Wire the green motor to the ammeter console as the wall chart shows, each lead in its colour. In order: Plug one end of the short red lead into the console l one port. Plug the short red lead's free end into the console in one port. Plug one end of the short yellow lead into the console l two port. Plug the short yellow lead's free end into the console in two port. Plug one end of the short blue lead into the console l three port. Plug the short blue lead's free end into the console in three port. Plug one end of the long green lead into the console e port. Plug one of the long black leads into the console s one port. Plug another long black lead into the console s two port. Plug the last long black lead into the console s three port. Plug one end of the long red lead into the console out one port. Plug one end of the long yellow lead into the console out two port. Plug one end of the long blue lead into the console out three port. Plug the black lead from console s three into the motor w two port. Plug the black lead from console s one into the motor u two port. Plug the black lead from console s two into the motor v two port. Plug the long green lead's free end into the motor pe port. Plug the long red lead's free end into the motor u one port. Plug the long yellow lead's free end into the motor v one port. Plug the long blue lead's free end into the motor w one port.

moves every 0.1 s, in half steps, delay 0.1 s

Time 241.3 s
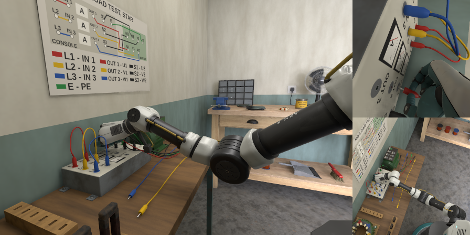C510 R430555417446549568421497439000t517536606i519556609m506545563r490544556l478542550e537547356

R503500495511500507500t503517490i503483488
Rt504519488i504481486
Rt503515492i503485490m500500499
Rt503515491
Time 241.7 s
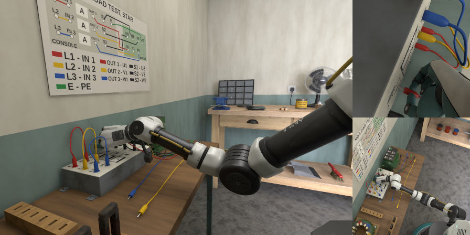C510 R430555416442537573421497439000t516536606i518556609m506545563r490544556l478542550e541551354

Rt503517490i504483488
Rt504519488i504481486
Rt504520488
R500498498m500500501
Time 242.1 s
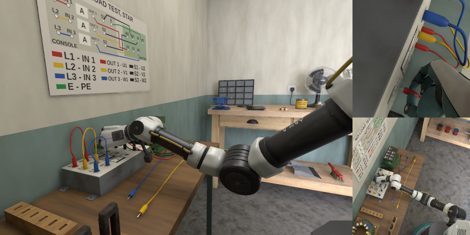C510 R430555416442537573421497439000t516536606i518556609m506545562r490544556l478542550e541551354

hold
Rt504521486i505479484
R501504496t505526481i506475479
R501510496i506474478
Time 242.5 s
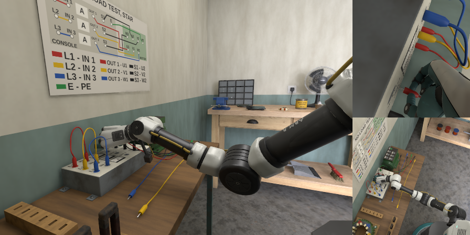C510 R430555416442537573421497439000t516536606i518556609m506545563r490544556l478542550e541551354

R503516497t505527480
R503522497t504523484i505477482
Rt503510495i502489494
R503512497t501499500i499500500
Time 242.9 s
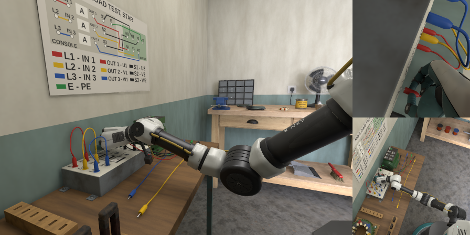C510 R430556416442536573421497439000t515537606i519556609m506545563r490544556l478542550e541552354

R503506497t501496500i499502500
R502498499t501495501i499505500
R500476500495500495500t501495501
R502464500488500489500t501497500
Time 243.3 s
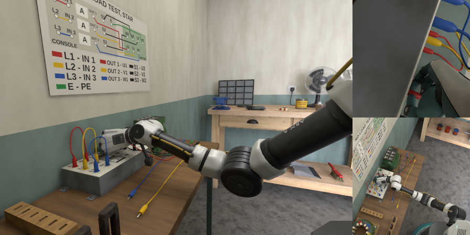C510 R430558416442538573421497439003t516534606i518559609m506545563r490544556l478542550e542552354

R502458500485500484500t501500500i500502499m500499504r500498503l500498503
R502458500484500482500t501504500i500495499m500498511r500497510l501497509
R502470500489500487500t501505500i501494499
R502482499m500500507
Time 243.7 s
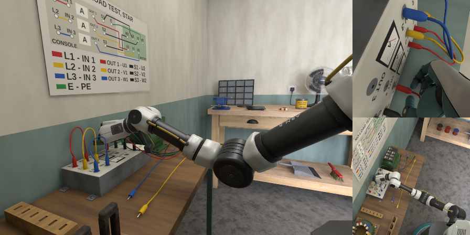C510 R430551416447550569421499439005t517532606i518561608m506544567r490541559l478540554e537547356

Rt500503500i501494499
R500490498i500495499
R500494498t500502500i500495499
R500498498t500502500i501495499
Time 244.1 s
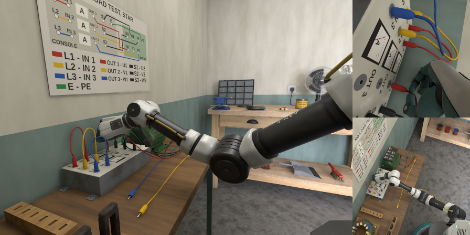C510 R431549416448553567421500439000t518537606i519554608m506543574r490541566l479539559e536545357

R503504497t500504500
R503512497t500505500i501495499
R502520499t500505499i500500499
R500528500t501509494i501491494m500500499r500500499
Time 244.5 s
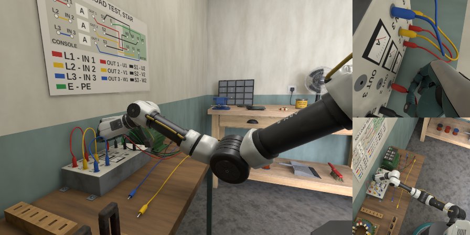C510 R430550416448552568421500439000t517538607i519552609m506544574r490541566l479539559e536545357

R498536500t504519487i504482486m500500497r500500497l500500498
R494544499t505526479i505475478
R496550501t505526480i505475479m500500497r500500497l501500497
R499546504m500500497r500500497
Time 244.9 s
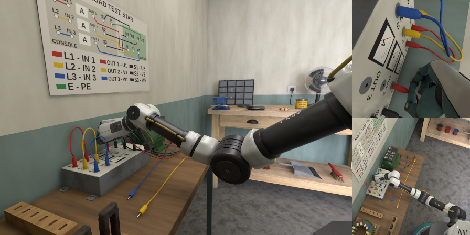C510 R430552416447551568421499439000t517541605i520551606m506544572r490541563l479539558e536545356

R501552504t505524482i506477482m500500497l501501498
R503556505m500500497r500500497l500501498
R503558503m500500497l500500498
R502558500m500500497r500500497l500500498
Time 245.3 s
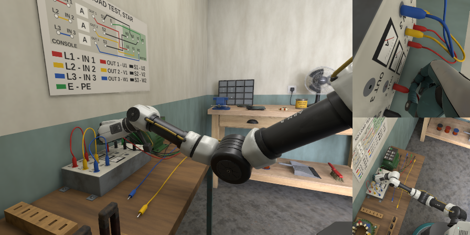C510 R429552417446550568421498439000t517541604i520551606m507544568r490541560l479540555e535545356

Rm500500497l500501498
Rm500500497r500501498l500501498
Rm500501498
Rm500501498r499501499l500501499
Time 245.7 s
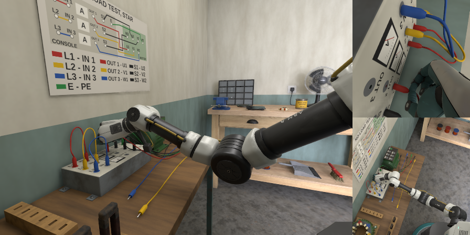C510 R429552417447550568421498439000t517541604i520551606m507544565r490541558l479541552e535545356

Rr499501499l500501499
R502554500t505523483i505478483
R502546500t503513492i503488492m500499503r500500502l500500501
R500532498t501497501i499504500m500499507r500499504l501498506
R501514496t500490502i498512502r500498508l501498507
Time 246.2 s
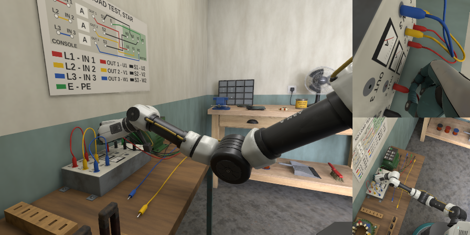C510 R430552417447551568421499439000t517541604i520551605m507544564r490542558l478541552e535545356

R502498490t501489503i498513503m500500505r500499506
R509490482t501489502i498512503r500500504l500499504
R515472475t500496501i499504501m500500502r500500502l500500502
R522470470500500500500t500499500i500499500m500500504r500500502l500500501
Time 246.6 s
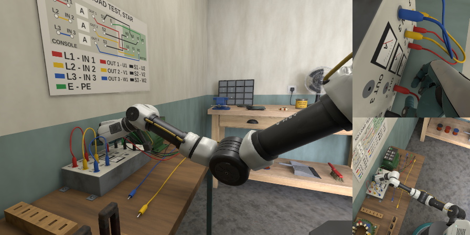C510 R430552415448553567421500439010t518529607i517565608m507544571r490540565l479539559e536546356

R525470473496502501500t500502500
R525476473486508499500
R530486472478512497500
R532494469472516495500
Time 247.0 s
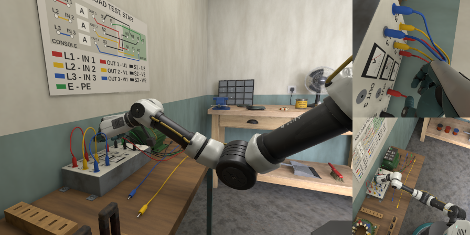C510 R435548410451557566419497442007t518531607i518563608m507544574r490540566l479539560e540549356

R535502467468518494500
R537506468467518494500
R537506468465518493500
R537508466465518493500
